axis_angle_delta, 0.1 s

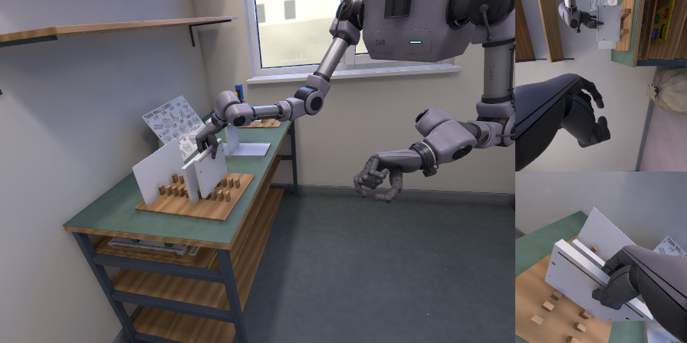R 637 -365 978, 0 0 -100, 69 -72 0, 10, tips 15 33 124, 21 59 125, 5 58 125, -12 56 122, -30 55 109. L 479 245 1026, 80 20 -57, -38 90 -21, 6, tips 16 -31 108, 22 -62 110, 5 -43 74, -11 -40 66, -27 -38 59. Base. Camera 953 603 1417, -41 -78 -47, -85 52 -11

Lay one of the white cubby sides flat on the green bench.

right position: 0.0 0.0 2.0; rotation: -0.15 0.60 -0.78 0.2; gripper: 0.0; thumb: 0.5 3.6 -1.9; index: -0.2 -2.2 -1.0; middle: 0.0 -1.0 -0.5; ring: 0.1 -0.7 -0.3; little: 0.0 -0.1 0.0
left position: 0.0 0.0 0.0; gripper: 0.7; thumb: 0.0 0.1 0.0; index: 0.0 0.0 0.0; middle: 0.0 0.0 0.0; ring: 0.0 0.0 0.0; little: 0.0 0.0 0.0
base: 0.0 0.0 0.0
